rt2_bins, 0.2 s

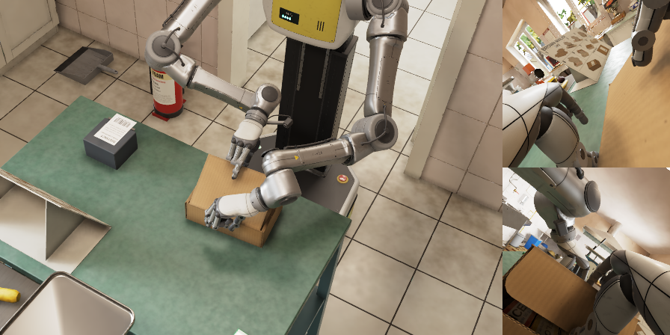R 630 36 951, 61 1 -80, 80 3 61, 46, tips 12 8 134, 16 93 136, 7 47 80, -11 43 72. L 781 54 896, 13 -22 -97, -48 84 -26, 30, tips 13 -19 134, 16 -83 135, 7 -47 81, -11 -43 71. Base. Camera 1736 526 2362, -61 -25 -75, -43 90 5

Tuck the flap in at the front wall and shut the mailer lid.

0 128 128 124 129 111 128 143 128 128 128 128 128 128 128 128 128 128 128 128 128 128 128 128 128 128 182 128 128 128 128 128 128 128 128 128 128 128 128 128 128 128
